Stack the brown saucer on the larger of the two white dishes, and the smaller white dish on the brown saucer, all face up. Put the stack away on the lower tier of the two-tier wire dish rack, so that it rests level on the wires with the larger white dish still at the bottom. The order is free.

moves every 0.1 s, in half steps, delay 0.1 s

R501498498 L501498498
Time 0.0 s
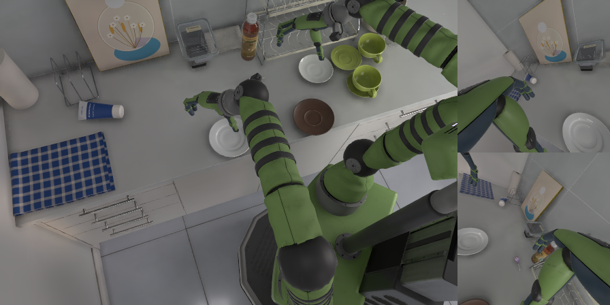C567 R557726435500600500410500544118t515472641i523610644m506610644e647672358 L490731375500600500590500456118t515527641i523390644m506390644e535668269

R501502498 L501504498
R501514498e500516500 L501516498e500516500
R499532497e500534500 L499534497e500534500
R499552497e500550500 L499552497e500550500
R499562497e500556500 L499562497e500556500
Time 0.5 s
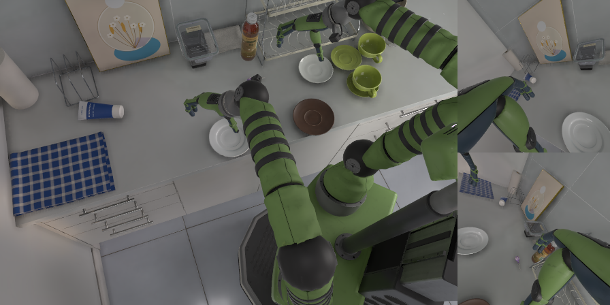C567 R557730435500600500410500544118t515472641i523610644m506610644e647676358 L490735375500600500590500456118t515527641i523390644m506390644e535672269

R501564498e500556500 L501562498e500556500
R501560498e500556500 L501560498e500556500
R502556497e501556498 L501556498e500556500
R502552497e501556498 L502552497e501556498
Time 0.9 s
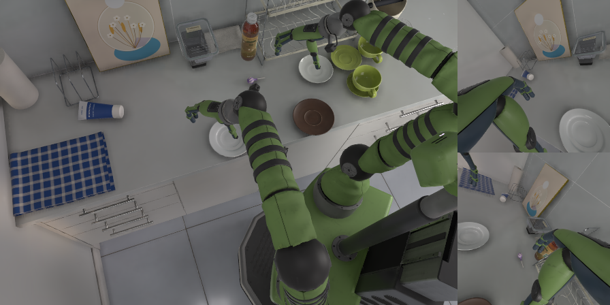C567 R557739435500600500410500544118t515472641i523610644m506610644e647683358 L490744375500600500590500456118t515527641i523390644m506390644e535679269

R502552497e501556498 L500552496e501556498
R501550498e500556500 L499548497e501556498
R499540497e500556500 L499540497e501556498
R499524497 L501524498e500538500
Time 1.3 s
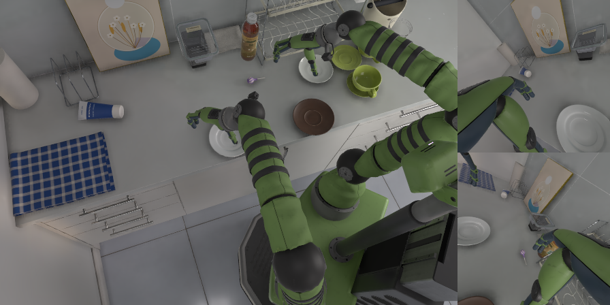C567 R558748435500600500410500544118t515472641i523610644m506610644e647692358 L490753375500600500590500456118t515527641i523390644m506390644e535688269

hold
hold
hold
hold
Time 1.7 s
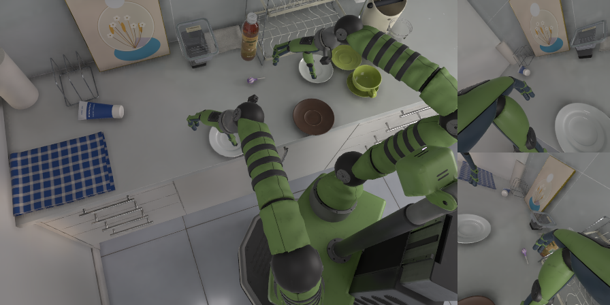C567 R557751435500600500410500544118t515472641i523610644m506610644e647697358 L491756375500600500590500456118t515527641i523390644m506390644e535693269

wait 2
R496500495500498500500t500501500i500499500m500499500 L493498489500498500500
R490504489500496500500t500502501i500497500m500497500 L482494476500494500500
R479508481499492497500t500508503i500493501m500495500 L466490452500488500500
R468512472499488497500t500504502i500498500m500498500 L450486431500482500500
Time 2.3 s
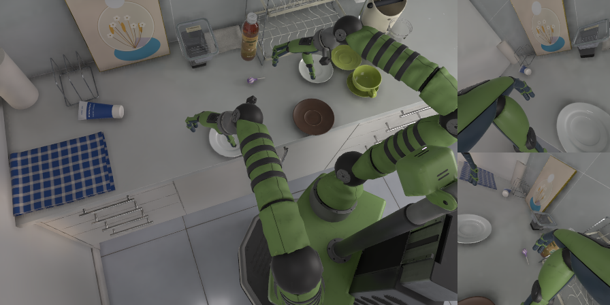C567 R556752434500600500410500543118t515474641i523608644m506609644e647697358 L489756373500600500590500457118t515527641i523390644m506390644e535692268

R457514463500482496500t500504502 L432482409500476500500
R448518458500480496500t500508502i500497500m500499500 L420478395500472500500
R446518454500478496500t500502500i500496500m500495500 L413478384500468500500
R444520453499478495500t500502499i500496500 L412478381500468500500
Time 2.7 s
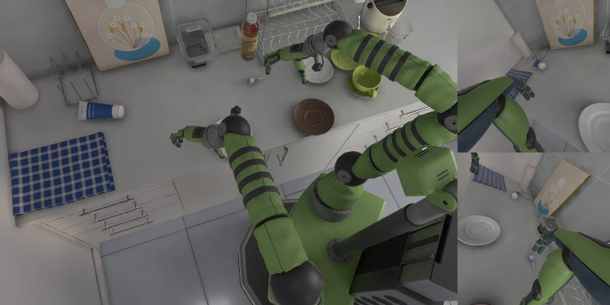C567 R549754429503600500406503534108t515482644i523604644m506606644e646696361 L478753359500600500595500470118t515527641i523390644m506390644e534692260

R444520453499478495500t500500499i500496500m500495500 L412478381500468500500
R442520452500478493500t500502499i500496500m500495500 L414476382500468500500
R444520453500478496500t500503502i500496500m500495500 L413476384500468500500
R444520453500478496500i500496500m500495500 L417478389499470502500
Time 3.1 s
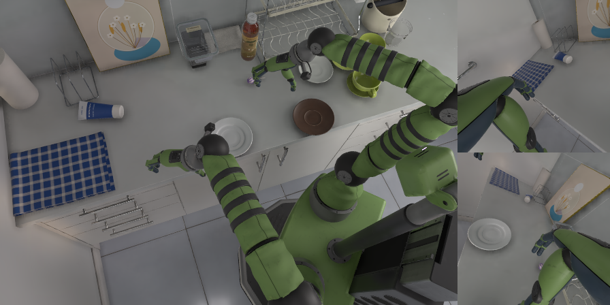C567 R540758421507600500403506522101t515484643i523599644m506599644e642695367 L463749340500600500599500488118t515527641i523390644m506390644e532692250

R444520453500478496500t500503500i500496500m500495500 L422480396499472502500
R444520453499478495500t500506499i500496500m500495500 L430482406499474502500
R444520453499478495500t500505498i500496500m500495500 L437482414500476500500
R444520453499478495500t499505499i500496500m500495500 L442484422500480500500
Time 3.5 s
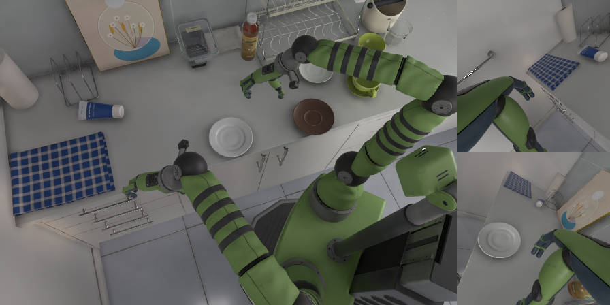C567 R530762413510599501401510508088t516490644i523594644m506592644e636694375 L449746321500600501600500505118t515527641i523390644m506390644e531693243

R444520453500478496500t500501500i500496500m500495500 L450486431498482499500
R446520454500478496500t500504498i500496500m500495500 L456486440500484500500
R444520453500476496500t500509500i500495500m500495500 L469490454499488502500
R446520454499476495500t500509501i500495500m500495500 L479492469499492502500
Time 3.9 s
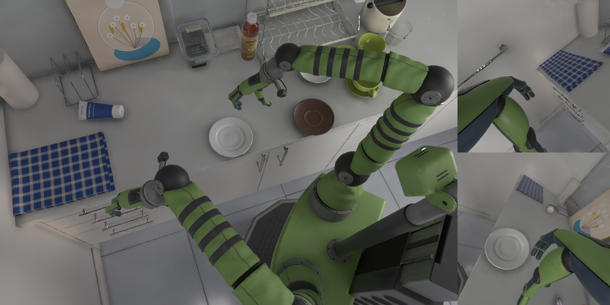C567 R522765407513599502401513497082t515491644i523589644m506587644e630694380 L441744312501600500599499514118t515527641i523390644m506390644e530693242

R444520453499478495500t500504501i500495500m500495500 L490496482
R446520454499478495500t500504500i500495500m500495500
R444520453500478496500t500504501i500495500m500495500
R446522454500478496500i500495500m500495500
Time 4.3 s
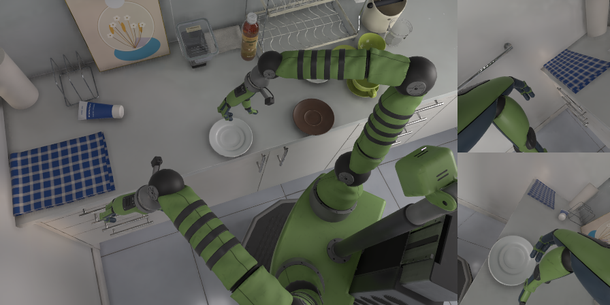C567 R511769398516599504403517483067t515499645i523582644m506580644e619694389 L439744309500600500599500517118t515527641i523390644m506390644e530693242

R446522454500478496500t500505501i500495500m500495500
R446524454500478496500t500506501i500495500m500495500
R446524454500478496500t500504500i500495500m500495500 L501498498
R447526453500478496500t500505500i500495500m500495500
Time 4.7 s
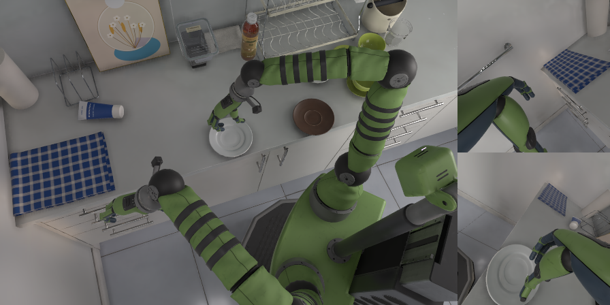C567 R502773391519598506406520471054t515506646i523576644m506574644e608696395 L439744309500600500599500516118t515527641i523390644m506390644e530693241

R448526454502478497500i500494500m500495500
R448526454502478497500t500505501i500494500m500495500
R453524458502480497500t500505501i500494500m500496500
R457522463502482497500t500505500i500495500m500496500
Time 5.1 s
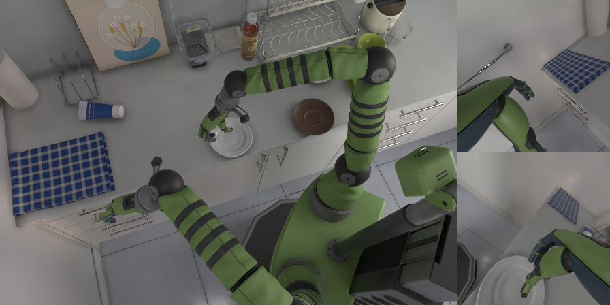C567 R493777384520597510411523460042t515511647i523569644m506568644e596698399 L439744309500600500599500516118t515527641i523390644m506390644e530693241

R467516474502486497500
R477510480501490498500t500504500 L503498499
Rt500506501i500496499m500498500
Rt499502500i500499500m501500500
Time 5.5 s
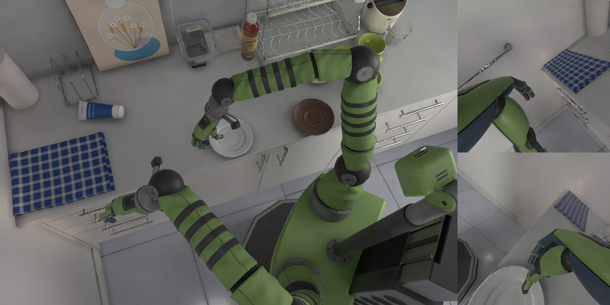C567 R488780381521597512415524454034t515516647i523565644m506565644e589700401 L439744309500600500599500516118t515527641i523390644m506390644e530693241

R501500498m500501500
Ri500502500m500501500
Rt500499500
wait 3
R503496499 L503496499
hold
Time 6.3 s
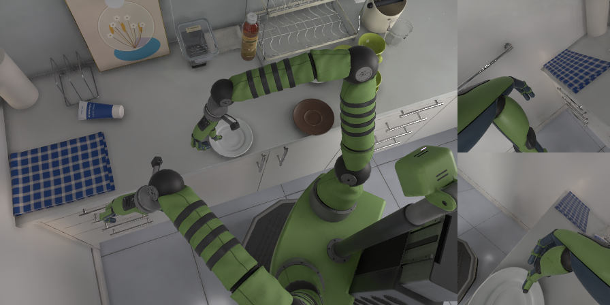C567 R488780380521597512415524454034t515516647i523565644m506565644e589700401 L439744309500600500599500516118t515527641i523390644m506390644e530693241

hold
R503498499
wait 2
R503500499
R503504499
R503506499
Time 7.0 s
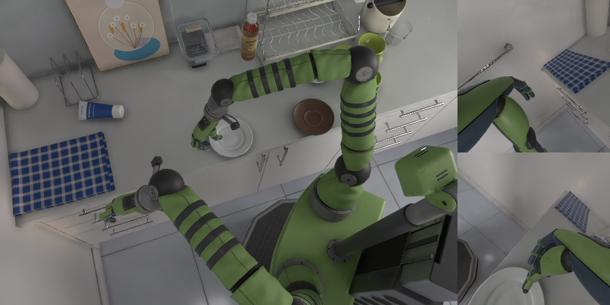C567 R488780380521597512415524454034t515516647i523565644m506565644e589700401 L439743309500600500599500516118t515527641i523390644m506390644e530693241

R503510502
R503512502
R503512502
R503512502
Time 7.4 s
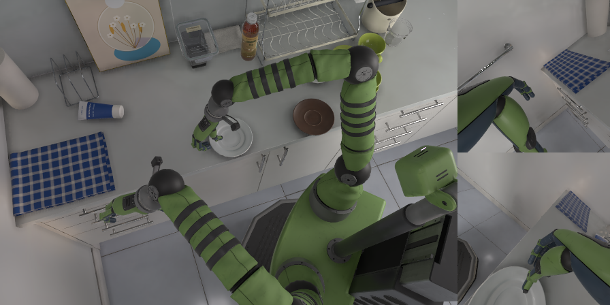C567 R489781381521597512415524454034t515516647i523565644m506565644e589700401 L439743309500600500599500516118t515527641i523390644m506390644e530693241

R503512502
R503514502
R503514502500498500500
R503512502
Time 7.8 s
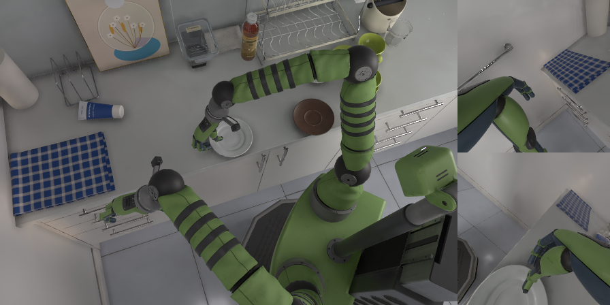C567 R489784381521597512415524454034t515516647i523565644m506565644e589701401 L439743309500600500599500516118t515527641i523390644m506390644e530693241

R502512501
R502512501
R503512499
R504510500
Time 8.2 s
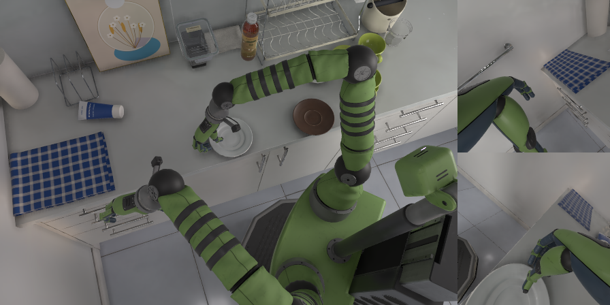C567 R489786381521597512415524453034t515516647i523565644m506565644e588701402 L439743309500600500599500516118t515527641i523390644m506390644e530693241

R504510500
R503510499
R503510499
R503510499
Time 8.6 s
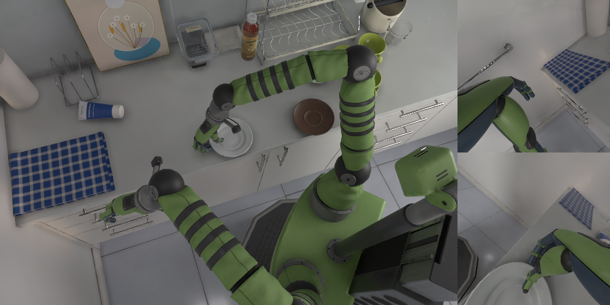C567 R490788382521597512415524453034t515516647i523565644m506565644e588701402 L439743309500600500599500516118t515527641i523390644m506390644e530693241

R503510499
R502510501
R502510501
R502508501
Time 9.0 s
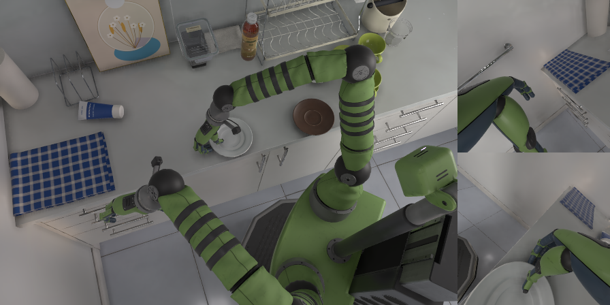C567 R490790382521597512415524453034t515516647i523565644m506565644e588701402 L439743309500600500599500516118t515527641i523390644m506390644e530693241

R503498499
hold
Ri500501501
hold
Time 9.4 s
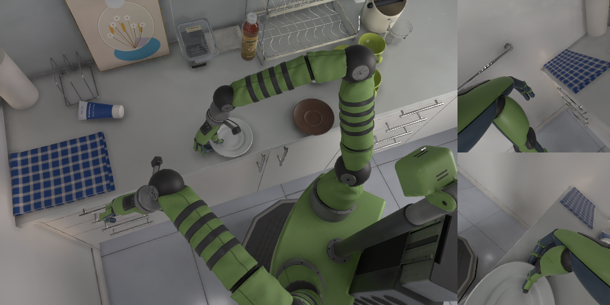C567 R490790382521597512415524453034t515516647i523565644m506565644e588701402 L439743309500600500599500516118t515527641i523390644m506390644e530693241

Ri501501501
hold
Rt500501500i501500501m500499500
Rt500505500i500495500m500495500
R504500500i500494500
Rt500505500i500494500m500495500
R503500502t500505500i500494500m500495500
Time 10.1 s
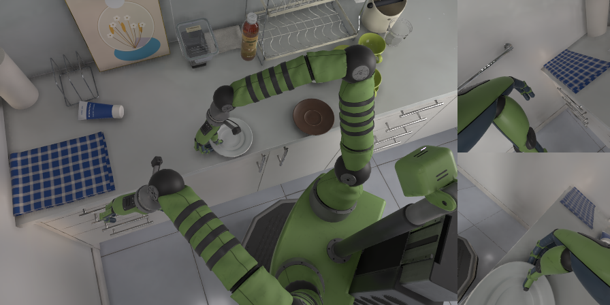C567 R490790382521597512415524453025t515520647i523560644m506561644e588701402 L439743309500600500599500516118t515527641i523390644m506390644e530693241

R503500502t500505500i500494500m500495500
Rt500505500i499499500m500495500
Rt500505500m500495500
Rt500505500m500500499
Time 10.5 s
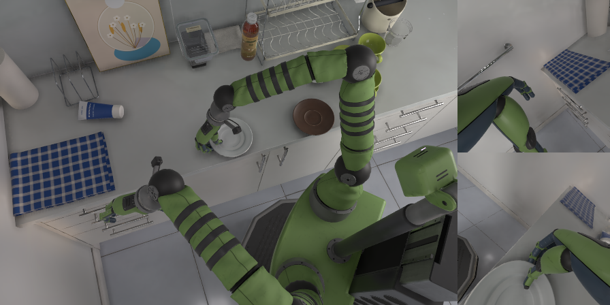C567 R490790382521597512415524453019t515523647i523557645m506556644e588701402 L439743309500600500599500516118t515527641i523390644m506390644e530693241

R501500498i500499499m500501499
R499500497t500505499
Rt500505500
R498500496t500505500
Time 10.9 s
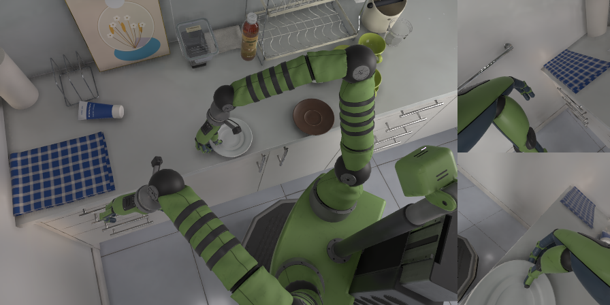C567 R490790382521597512415524453018t515525646i523558644m506557644e588701402 L439743309500600500599500516118t515527641i523390644m506390644e530693241

Rt500505500i500499500
R498500496
R498498499501500498500
R498496499503500495500
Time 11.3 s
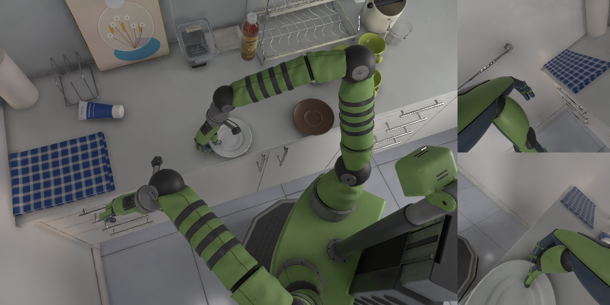C567 R490790382521597512415525453018t514525646i523558644m506557644e588701402 L439743309500600500599500516118t515527641i523390644m506390644e530693241

R497490498508500486500
R495484497512500479500
R494476494518500469500t501505500
R494472494522500462500t501508500i499493498m500497499
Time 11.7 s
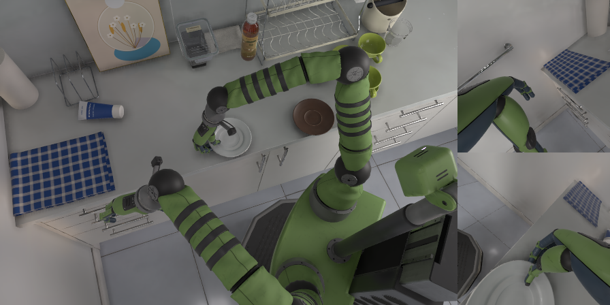C567 R489789382529594516418534454014t515529646i523558644m506557644e584702402 L439743309500600500599500516118t515527641i523390644m506390644e530693241

R492470493524500459500t502522498i498485494m500493497
R494470494525502457500t503535494i496479490m500489495
R500470500524500459500t503535493i497481490m500490495
R510470506523496460500t503536492i496480491m499487495
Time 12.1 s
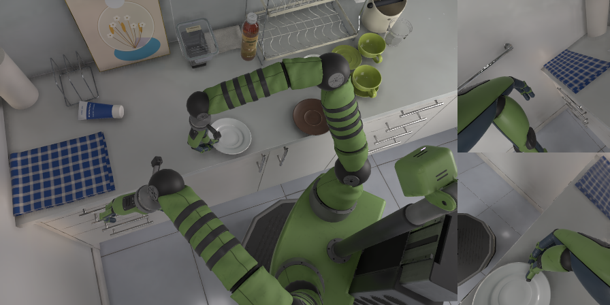C567 R489783382553580529430560462000t514537646i522551642m506553642e568707398 L439743309500600500599500516118t515527641i523390644m506390644e530693241

R531470523521486468500t504535492i497480492m499487495
R552470538517478475500t504535492m499486495
R579466555511470485500t505532493i498477489
R599466569508464491500t506531493m499483492
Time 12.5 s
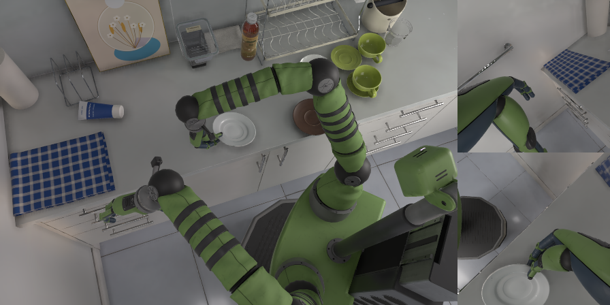C567 R495778386561568540443573463000t513540646i523552644m506555645e564708396 L439743309500600500599500516118t515527641i523390644m506390644e530693241

R614468578503460495500
R621472578503456495500t508533492i490484491m499481489
R626476574502456497500
R631482570504456498500t510533492
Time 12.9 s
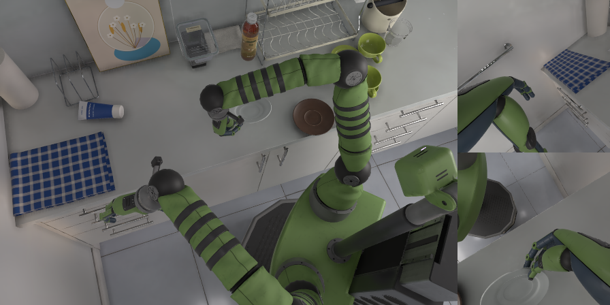C567 R515773401550565557456576451000t510540646i525549643m506556645e587699397 L439743309500600500599500516118t515527641i523390644m506390644e530693241

R636486565504458498500
R638490562504458498500
R639490560504458498500t512533493i495482490
R640492559504458498500
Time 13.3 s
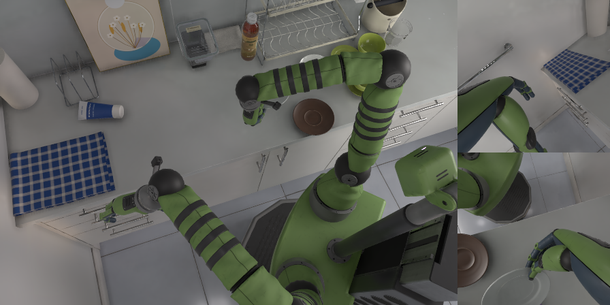C567 R536771412535564568470577444000t511540645i524549643m506556645e613694391 L439743309500600500599500516118t515527641i523390644m506390644e530693241

R641490560504456498500
R640492561504456498500t513533492m499480489
R637490564504458498500
R627492568504458498500
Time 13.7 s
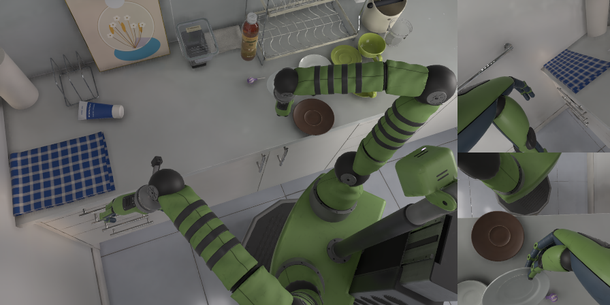C567 R558770423517563576485578439000t512540646i526549643m506555645e639695377 L439743309500600500599500516118t515527641i523390644m506390644e530693242

R614490574504460498500t513533492i493480489
R600490582505460499500
R586488590504464500500
R577488598504464500500
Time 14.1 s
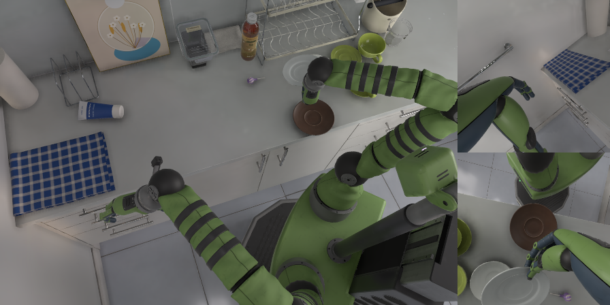C567 R573769434502561579498579439000t513539646i527549643m506555645e652700370 L439743309500600500599500516118t515527641i523390644m506390644e530693242

R570488601504466500500
R568488605505464499500e534518494
R563488597505466499500t513534491i491479488
R557488589505470499500
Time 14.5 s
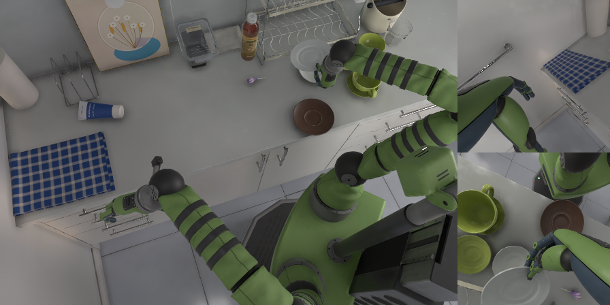C567 R586767453483560578512580441000t514539646i528549643m506555645e662705367 L439743309500600500599500516118t515527641i523390644m506390644e530693242

R546490568503478499500
R533492550503484499500
R521494528t513535492i489479488
hold
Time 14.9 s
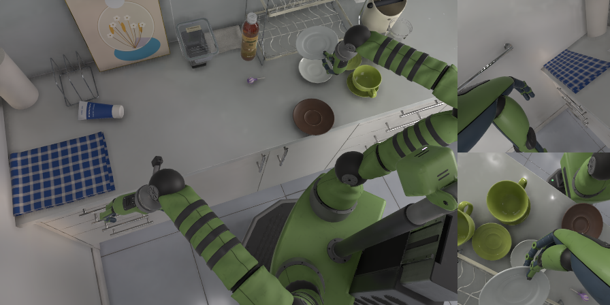C567 R592766463475559576518580443000t515539645i528549643m506554645e664706369 L439743309500600500599500516118t515527641i523390644m506390644e530693242

hold
hold
R500498500502500501500m499485491
hold
